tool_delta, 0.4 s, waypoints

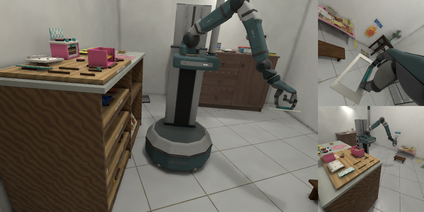R 668 320 854, 9 98 -17, 75 -18 -63, 29, tips 15 17 124, 15 76 125, 6 45 63. Base. Camera 1012, 2 39 92, 100 -6 0

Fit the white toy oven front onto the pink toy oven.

R349490433496484512485t501516498i502483497m500500500 B500500500
